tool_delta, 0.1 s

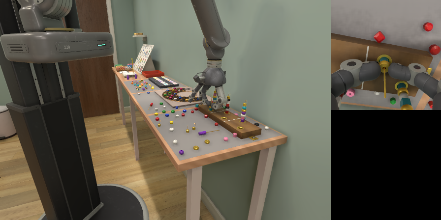R 194 295 787, -1 100 2, -48 -3 87, 9, tips 0 -19 158, 30 110 167, 0 13 160, -30 110 168. Base. Camera 1138, -1 36 93, 100 3 0

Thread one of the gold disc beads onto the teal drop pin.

R500500500500500500498i500501500r500500500 B500500500
